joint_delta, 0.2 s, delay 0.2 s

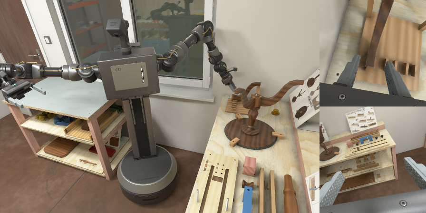R joints 49 100 -27 107 -36 50 -91, 445 -443 484, 50 80 -34, 84 -55 -3, 110. L joints 50 133 -132 108 15 -9 -60, -20 769 120, 29 49 -82, 87 -50 0, 46. Torso joints 709. Base. Camera 1354 78 907, -85 6 -53, 12 99 -9

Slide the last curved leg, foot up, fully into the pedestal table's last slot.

R501500499500501500500500 L530400487386455539562500 B500500500
